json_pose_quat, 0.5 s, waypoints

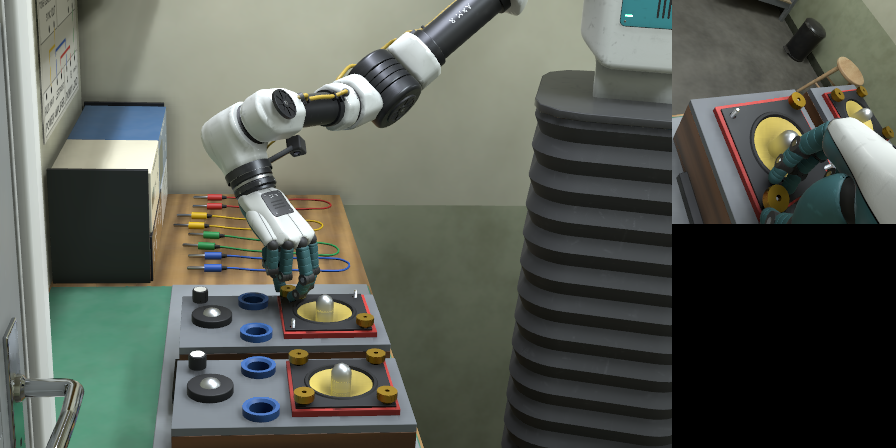R 475 -453 133, 0 0 -100, 53 85 0, 19, tips 16 28 125, 24 63 125, 6 63 125, -10 40 66, -21 39 60. Base. Camera 1743 -95 697, -92 -21 -34, -24 97 4
{"arm": {"position": [0.475, -0.453, 0.133], "rotation": [0.000, -0.276, -0.961, -0.002], "gripper": 0.019, "thumb": [0.016, 0.028, 0.125], "index": [0.024, 0.063, 0.125], "middle": [0.006, 0.063, 0.125], "ring": [-0.010, 0.040, 0.066], "little": [-0.021, 0.039, 0.060]}, "base": [0.000, 0.000, 0.000]}

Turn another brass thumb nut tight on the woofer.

{"arm": {"position": [0.474, -0.453, 0.132], "rotation": [0.000, -0.595, -0.803, 0.003], "gripper": 0.000, "thumb": [0.017, 0.046, 0.120], "index": [0.022, 0.056, 0.123], "middle": [0.005, 0.055, 0.122], "ring": [-0.010, 0.040, 0.061], "little": [-0.020, 0.039, 0.056]}}
